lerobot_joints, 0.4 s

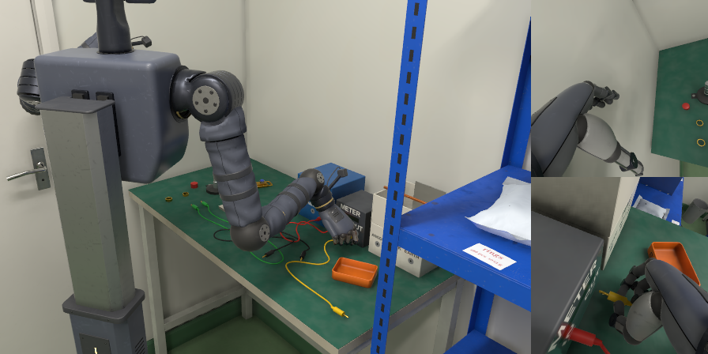R joints -5 13 18 98 -18 -91 117, 384 -496 27, 37 -7 -92, -58 -79 -17, 0, tips 18 36 106, 19 58 107, 7 45 62, -10 43 56, -22 42 51. L joints 60 45 -34 111 50 -101 40, 561 252 403, 0 0 -100, -100 0 0, 96, tips 15 12 123, 21 -106 124, 4 -106 125, -13 -107 122, -28 -104 102. Torso joints 872. Base. Camera -917 -641 785, 88 27 -39, 29 -96 0
{"right_j1.pos": -4.8, "right_j2.pos": 12.7, "right_j3.pos": 17.6, "right_j4.pos": 98.0, "right_j5.pos": -18.4, "right_j6.pos": -90.7, "right_j7.pos": 117.1, "right_grip.pos": 0, "right_thumb_x.pos": 18.0, "right_thumb_y.pos": 36.3, "right_thumb_z.pos": 105.5, "right_index_x.pos": 19.1, "right_index_y.pos": 57.9, "right_index_z.pos": 107.3, "right_middle_x.pos": 6.6, "right_middle_y.pos": 45.1, "right_middle_z.pos": 62.5, "right_ring_x.pos": -9.6, "right_ring_y.pos": 42.8, "right_ring_z.pos": 55.9, "right_little_x.pos": -21.8, "right_little_y.pos": 41.8, "right_little_z.pos": 51.0, "left_j1.pos": 59.6, "left_j2.pos": 45.2, "left_j3.pos": -34.5, "left_j4.pos": 111.0, "left_j5.pos": 50.4, "left_j6.pos": -100.5, "left_j7.pos": 39.6, "left_grip.pos": 100, "left_thumb_x.pos": 15.0, "left_thumb_y.pos": 12.0, "left_thumb_z.pos": 123.1, "left_index_x.pos": 21.1, "left_index_y.pos": -105.7, "left_index_z.pos": 124.2, "left_middle_x.pos": 4.0, "left_middle_y.pos": -106.2, "left_middle_z.pos": 125.3, "left_ring_x.pos": -12.6, "left_ring_y.pos": -106.9, "left_ring_z.pos": 121.5, "left_little_x.pos": -28.1, "left_little_y.pos": -104.4, "left_little_z.pos": 102.2, "t1.pos": 872.2, "forward.pos": 0.0, "left.pos": 0.0, "turn_left.pos": 0.0}

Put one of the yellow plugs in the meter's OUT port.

{"right_j1.pos": -4.0, "right_j2.pos": 12.9, "right_j3.pos": 17.7, "right_j4.pos": 97.0, "right_j5.pos": -18.5, "right_j6.pos": -90.5, "right_j7.pos": 117.1, "right_grip.pos": 0, "right_thumb_x.pos": 19.0, "right_thumb_y.pos": 49.3, "right_thumb_z.pos": 98.4, "right_index_x.pos": 21.2, "right_index_y.pos": 44.2, "right_index_z.pos": 99.1, "right_middle_x.pos": 6.6, "right_middle_y.pos": 44.8, "right_middle_z.pos": 63.1, "right_ring_x.pos": -9.7, "right_ring_y.pos": 43.0, "right_ring_z.pos": 55.8, "right_little_x.pos": -21.5, "right_little_y.pos": 41.8, "right_little_z.pos": 51.0, "left_j1.pos": 59.6, "left_j2.pos": 45.2, "left_j3.pos": -34.5, "left_j4.pos": 111.0, "left_j5.pos": 50.4, "left_j6.pos": -100.5, "left_j7.pos": 39.6, "left_grip.pos": 100, "left_thumb_x.pos": 15.0, "left_thumb_y.pos": 12.0, "left_thumb_z.pos": 123.1, "left_index_x.pos": 21.1, "left_index_y.pos": -105.6, "left_index_z.pos": 124.2, "left_middle_x.pos": 4.0, "left_middle_y.pos": -106.2, "left_middle_z.pos": 125.3, "left_ring_x.pos": -12.6, "left_ring_y.pos": -106.9, "left_ring_z.pos": 121.5, "left_little_x.pos": -28.1, "left_little_y.pos": -104.4, "left_little_z.pos": 102.2, "t1.pos": 872.2, "forward.pos": 0.0, "left.pos": 0.0, "turn_left.pos": 0.0}
